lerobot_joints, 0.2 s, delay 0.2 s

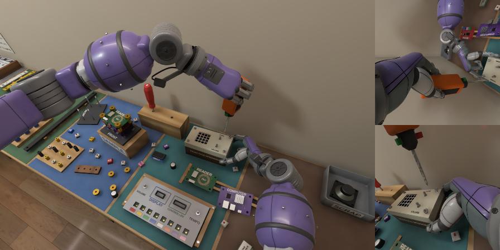R joints 51 21 -20 66 81 -50 1, 593 -84 38, -9 80 -59, 99 11 0, 74, tips 15 4 124, 23 93 126, 6 93 126, -11 43 55. L joints 99 19 -67 81 79 -55 -68, 617 -79 265, 67 -16 -72, 31 95 8, 36, tips 11 -24 127, 22 -75 129, 2 -75 131, -17 -75 125. Torso joints 456. Base. Camera 182 -197 630, 58 36 -74, 45 -89 -7
{"right_j1.pos": 51.3, "right_j2.pos": 20.6, "right_j3.pos": -20.4, "right_j4.pos": 66.3, "right_j5.pos": 80.8, "right_j6.pos": -49.8, "right_j7.pos": 0.6, "right_grip.pos": 77, "right_thumb_x.pos": 14.5, "right_thumb_y.pos": 4.2, "right_thumb_z.pos": 124.4, "right_index_x.pos": 23.4, "right_index_y.pos": 93.1, "right_index_z.pos": 125.6, "right_middle_x.pos": 5.8, "right_middle_y.pos": 92.5, "right_middle_z.pos": 125.5, "right_ring_x.pos": -10.7, "right_ring_y.pos": 42.8, "right_ring_z.pos": 55.4, "left_j1.pos": 98.7, "left_j2.pos": 18.6, "left_j3.pos": -66.7, "left_j4.pos": 81.2, "left_j5.pos": 78.6, "left_j6.pos": -54.9, "left_j7.pos": -68.4, "left_grip.pos": 37, "left_thumb_x.pos": 11.4, "left_thumb_y.pos": -24.0, "left_thumb_z.pos": 127.1, "left_index_x.pos": 22.5, "left_index_y.pos": -74.8, "left_index_z.pos": 128.6, "left_middle_x.pos": 2.4, "left_middle_y.pos": -75.2, "left_middle_z.pos": 130.8, "left_ring_x.pos": -16.9, "left_ring_y.pos": -75.4, "left_ring_z.pos": 125.4, "t1.pos": 456.3, "forward.pos": 0.0, "left.pos": 0.0, "turn_left.pos": 0.0}

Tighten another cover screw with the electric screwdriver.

{"right_j1.pos": 51.3, "right_j2.pos": 20.6, "right_j3.pos": -20.4, "right_j4.pos": 66.3, "right_j5.pos": 80.9, "right_j6.pos": -49.8, "right_j7.pos": 0.4, "right_grip.pos": 62, "right_thumb_x.pos": 17.5, "right_thumb_y.pos": 50.4, "right_thumb_z.pos": 114.6, "right_index_x.pos": 21.6, "right_index_y.pos": 66.7, "right_index_z.pos": 124.6, "right_middle_x.pos": 5.5, "right_middle_y.pos": 68.0, "right_middle_z.pos": 121.6, "right_ring_x.pos": -10.8, "right_ring_y.pos": 42.8, "right_ring_z.pos": 55.3, "left_j1.pos": 95.0, "left_j2.pos": 21.0, "left_j3.pos": -65.8, "left_j4.pos": 86.1, "left_j5.pos": 72.7, "left_j6.pos": -48.9, "left_j7.pos": -59.9, "left_grip.pos": 21, "left_thumb_x.pos": 7.7, "left_thumb_y.pos": -65.0, "left_thumb_z.pos": 112.0, "left_index_x.pos": 22.0, "left_index_y.pos": -62.4, "left_index_z.pos": 127.6, "left_middle_x.pos": 3.9, "left_middle_y.pos": -60.2, "left_middle_z.pos": 127.1, "left_ring_x.pos": -14.0, "left_ring_y.pos": -58.0, "left_ring_z.pos": 121.5, "t1.pos": 456.4, "forward.pos": 0.0, "left.pos": 0.1, "turn_left.pos": 0.0}
